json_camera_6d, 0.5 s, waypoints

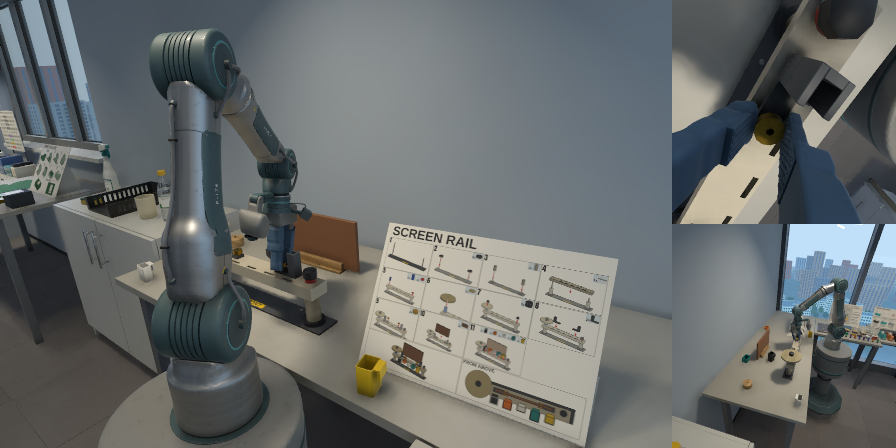R -143 102 1080, -1 99 17, -41 15 -90, 25. Base. Camera 588, -7 -94 -34
{"arm": {"position": [-0.143, 0.102, 1.080], "rotation": [0.913, 0.081, -0.399, -0.407, 0.148, -0.902], "gripper": 0.025}, "base": [0.000, 0.000, 0.000]}

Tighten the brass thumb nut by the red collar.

{"arm": {"position": [-0.152, 0.101, 1.084], "rotation": [0.383, 0.289, -0.877, -0.917, 0.003, -0.399], "gripper": 0.040}, "base": [0.000, 0.000, 0.000]}
